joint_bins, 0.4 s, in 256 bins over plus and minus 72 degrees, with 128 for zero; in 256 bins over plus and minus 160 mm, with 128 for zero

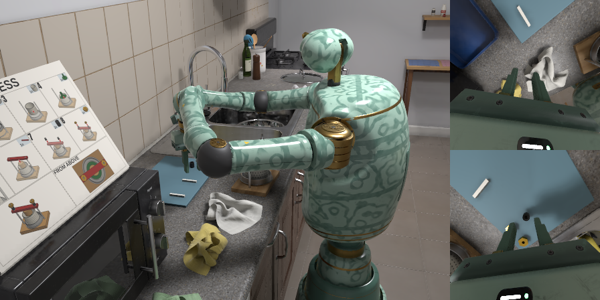R joints 82 25 -64 78 113 -118 29, 584 -130 75, 9 14 -99, 85 -53 0, 38. L joints 102 40 -80 103 140 -126 56, 476 176 160, 1 0 -100, -80 -60 -1, 30. Torso joints 318. Base. Camera 59 1314 726, 24 -89 -39, -97 -25 -4

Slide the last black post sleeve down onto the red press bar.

127 127 128 127 126 129 127 88 128 128 128 128 128 128 128 69 128 128 128 128
